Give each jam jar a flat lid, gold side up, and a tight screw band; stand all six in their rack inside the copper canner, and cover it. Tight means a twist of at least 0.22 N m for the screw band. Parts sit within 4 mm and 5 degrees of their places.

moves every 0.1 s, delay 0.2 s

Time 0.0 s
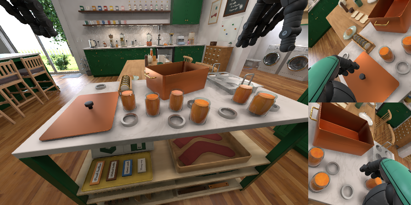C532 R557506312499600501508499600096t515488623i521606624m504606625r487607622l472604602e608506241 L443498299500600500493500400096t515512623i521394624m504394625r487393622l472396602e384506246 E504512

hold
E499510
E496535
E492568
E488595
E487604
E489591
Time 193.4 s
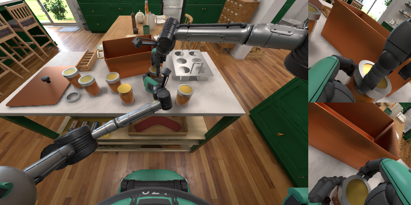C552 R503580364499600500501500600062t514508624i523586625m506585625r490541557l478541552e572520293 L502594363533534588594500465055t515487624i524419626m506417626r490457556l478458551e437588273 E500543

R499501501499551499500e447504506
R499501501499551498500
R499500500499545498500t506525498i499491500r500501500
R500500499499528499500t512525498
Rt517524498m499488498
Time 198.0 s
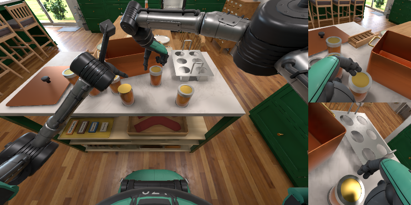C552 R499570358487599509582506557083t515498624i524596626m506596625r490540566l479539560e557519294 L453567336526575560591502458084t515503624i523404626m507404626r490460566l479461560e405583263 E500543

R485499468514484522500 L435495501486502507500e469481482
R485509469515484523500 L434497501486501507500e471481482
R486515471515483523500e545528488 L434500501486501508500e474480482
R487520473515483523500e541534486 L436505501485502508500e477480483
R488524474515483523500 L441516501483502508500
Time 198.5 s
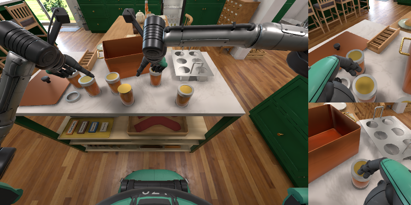C552 R489571342443578525555513583084t515498624i524596626m506596625r490540566l479539560e583524289 L415566336517592536589502454084t515503624i523404626m507404626r490460566l479461560e389574253 E500543

R487527475515483523500 L447529502482502509500
R487529476514484523500e526554479 L461543502482502509500
R488528478513485521500e521562474 L477552503484502509500
R491525482511488518500e515560472 L491550502488501507500
R494520487509491514500e509550474 L498539501492501505500
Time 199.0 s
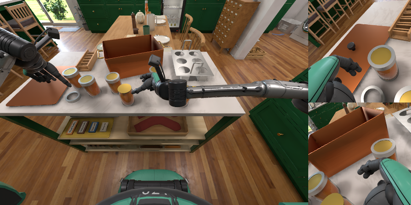C552 R482582331415548521528506596084t515498624i524596626m506596625r490540566l479539560e598548280 L395583336505600508586500450084t515503624i523404626m507404626r490460566l479461560e383569247 E500543

R497514492506495508500e504531482 L501523500495500503500
Re501514491 L501509500
hold
hold
hold
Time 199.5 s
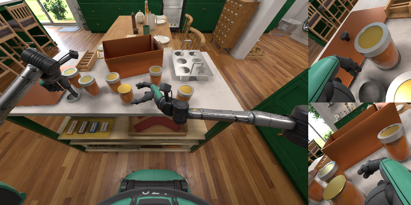C552 R480588327408535517519500598084t515498624i524596626m506596625r490540566l479539560e600562272 L394594336500600500586500449084t515503624i523404626m507404626r490460566l479461560e384570248 E500543

hold
L500500500
R500500501
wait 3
R492503500500499501500e494509501 L499508498
R484506502e487518501 L498517497500501500500t500497500i500501500m500502500
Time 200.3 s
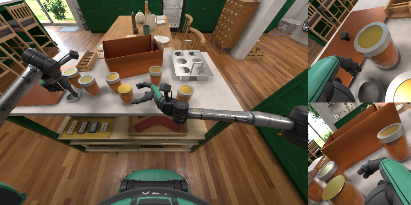C552 R480588328408535518519500598084t515498624i524596626m506596625r490540566l479539560e599562272 L394594336500600500586500449084t515503624i523404626m507404626r490460566l479461560e384571248 E500543

R479509503e481523501 L497521497t500495500i500504500m500505500
R479507504t500504500i500498500m500497500e480521501 L498518499t500495500
R481507503t500506500i500496500m500495500e481521499 L500511499t500495500i500503500m500505500
R485506503t500506500i500496500m500495500e484519498 Lt500495500i500503500m500505500
R491503501t500506500i500496500m500495500 Lt500495500i500503500m500505500
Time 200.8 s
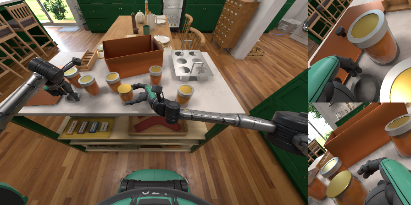C552 R471591329407534516518501598080t515500624i524595626m506595625r490540566l479539560e591572273 L393602336500600500586500449075t515498624i523407626m507408625r490460566l479461560e384572244 E500543

R497501500t500506500i500496500m500495500 Lt500495500i500503500m500505500
Rt500506500i500496500m500495500 Lt500496500i500503500m500505500
Rt500505500i500496500m500495500 Lt499500500i500503500m499500500
Rt500505500i500496500m500499500 Li500503500
Rt499500500i500496500 Lt500493500i500502500m500504500l500500499
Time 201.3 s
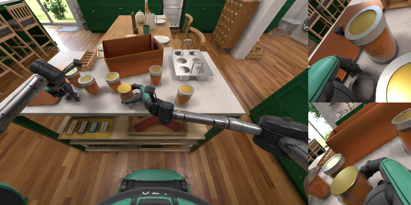C552 R468592330407534517518501598064t515509624i524588626m506587625r490540566l479539560e588575272 L393602335500600500586500449066t516493624i523411626m507412625r490460566l479461560e384572244 E500543

Rt500501500i501500500m500499500 Lt502477498i500508500m500511499r500500498l501499498
Rt501514499i500494500m500492499r500500499l500500499 Lt503465494i499515499m500517497r500500497l501500497
Rt502528496i499487500m500486498r500500497l501500497 L501498500t503463493i499517499m500519496r500500497l501499497
Rt502537491i498482498m499481496 L503484498t502463492i499520498m500521496r500500497
Rt502536492r500500497l501501497 L508468494500501500500r500500497l501500498
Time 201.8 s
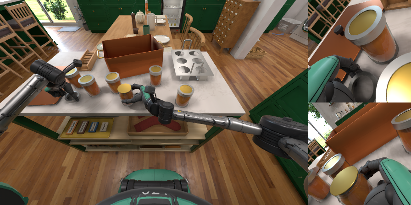C552 R468592330407534517518501598060t515511624i524586626m506586625r490540565l479539559e588575272 L393602335500600500586500449062t515490624i524412626m506413625r490460564l479461557e384572244 E500543

Rt503536491i498481498m499480496r500500497l501500497 L520459484500502500500r500500497l500500498
Ri499481498l500500498 L533458475500504500500r500500497l500500498e495490503
Rm500481496r500500497l500500498 L543461470500505500500e491480505
L547465470500506500500t503462491r500499497l500499498e484460508
Rr500501497l500501498 L544475476499505500500e484451512
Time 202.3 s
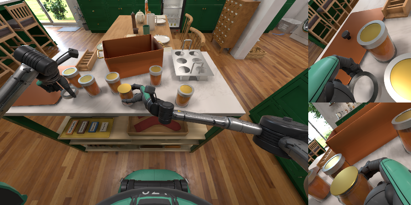C552 R468592330407534517518500598058t515512624i524585625m506585625r490540560l479539555e588575272 L403585328500600501584500445062t515490625i525413625m506414625r490460559l479460554e381567246 E500543

L538484482499503500500e489454515
L535489487499503499500i497519499r500499499l500499499e496461517
Rr500501499l500501499 L535491489499503499500e501465520
L538493491499504499500e506467524
L541496492499504499500r499499499l500499499e511469528
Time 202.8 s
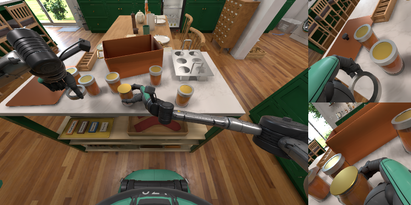C552 R468593330407534517518501598058t516512624i524585625m506585625r490541557l479540552e588575272 L424575318499600501580501439062t515490625i524413626m506414625r490459557l478459552e377545255 E500543

Rr499501499l500501499 L545497495499504499500e517471533
L554498498499504499500e529472543
L560499506500505500500e538474548
L557499519500506500500e541473543
L546499529500506499500e537471531
